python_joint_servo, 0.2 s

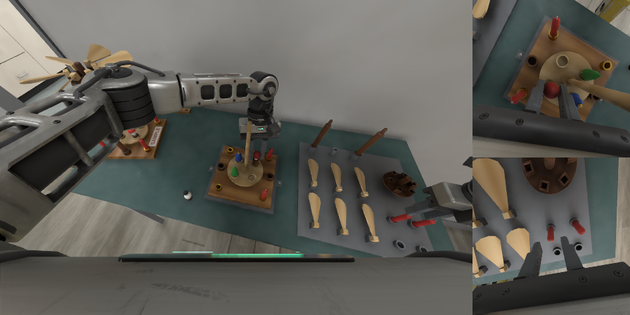R joints 100 116 -120 119 -104 74 -159, 215 -488 906, 0 0 -100, -26 -97 0, 34. L joints 78 -2 -97 64 -79 86 68, 395 -66 910, -34 -2 -94, -5 100 0, 25. Torso joints 474. Base. Head 0 57. Camera 110 0 1334, 55 0 -84, 0 -100 0
right.servo_j([1.745, 2.023, -2.092, 2.073, -1.819, 1.292, -2.777])
right.gripper.move(0.034)
left.servo_j([1.363, -0.039, -1.695, 1.114, -1.382, 1.501, 1.185])
left.gripper.move(0.025)
torso.move(0.474)
base.move(0.000, 0.000, 0.000)
head.move(0.001, 0.994)

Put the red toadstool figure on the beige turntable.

right.servo_j([1.743, 2.021, -2.096, 2.072, -1.821, 1.287, -2.773])
left.servo_j([1.362, -0.040, -1.695, 1.112, -1.383, 1.499, 1.186])
left.gripper.move(0.000)
